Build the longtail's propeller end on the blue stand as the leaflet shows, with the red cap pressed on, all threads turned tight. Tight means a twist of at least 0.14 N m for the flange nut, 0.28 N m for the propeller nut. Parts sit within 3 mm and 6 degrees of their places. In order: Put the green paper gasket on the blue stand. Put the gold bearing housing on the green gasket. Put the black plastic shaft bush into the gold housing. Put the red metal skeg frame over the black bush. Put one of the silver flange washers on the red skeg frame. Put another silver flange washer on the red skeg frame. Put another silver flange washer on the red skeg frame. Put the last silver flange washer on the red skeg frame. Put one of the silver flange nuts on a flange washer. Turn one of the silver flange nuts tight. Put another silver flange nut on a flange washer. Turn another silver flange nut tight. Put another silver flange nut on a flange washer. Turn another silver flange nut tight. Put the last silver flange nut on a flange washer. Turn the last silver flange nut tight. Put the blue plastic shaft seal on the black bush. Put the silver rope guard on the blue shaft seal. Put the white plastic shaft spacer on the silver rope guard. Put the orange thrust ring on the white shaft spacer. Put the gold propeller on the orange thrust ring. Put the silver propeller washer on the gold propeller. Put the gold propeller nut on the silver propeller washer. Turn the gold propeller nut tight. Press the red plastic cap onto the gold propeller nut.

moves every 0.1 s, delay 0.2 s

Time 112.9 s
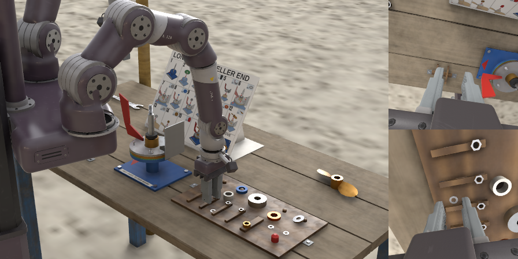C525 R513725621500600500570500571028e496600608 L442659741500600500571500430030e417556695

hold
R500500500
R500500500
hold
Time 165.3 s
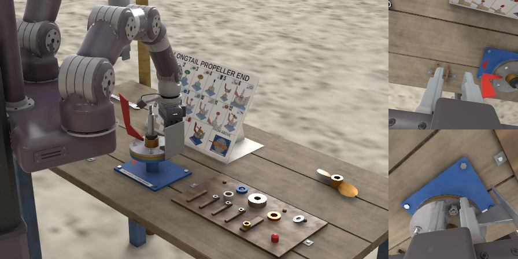C525 R484711681500600499563499422023e467602637 L442659741500600500571500430030e418555695

R499499499501491500477
R500499498501522500500
R501499497500547500500
R501499496500559500500
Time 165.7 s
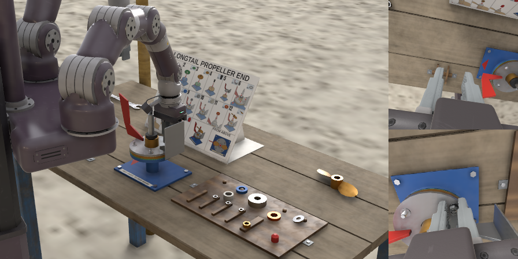C525 R484711682500600500561499421014e467601637 L442659741500600500571500430030e418555695

R501499495500561500500
R500499495500560500500
R499499495500560500500
R499499496500560500500
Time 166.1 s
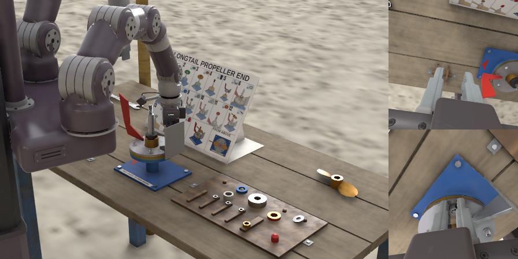C525 R484711681500600499488499401014e467601637 L442659741500600500571500430030e418555695

R498499496500557501500
R499499497500536500500
R499499498500509500510
R500499499500477500509
